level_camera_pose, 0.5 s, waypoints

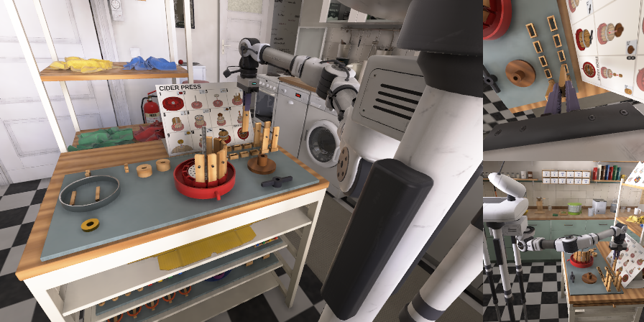R 34 274 943, 0 100 0, -40 0 92, 10. Base. Camera 477, 3 49 87, 100 -5 0
R508568486500600500460500592010 B500500500

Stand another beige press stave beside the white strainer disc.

R485555469500600500486500599000 B499500500
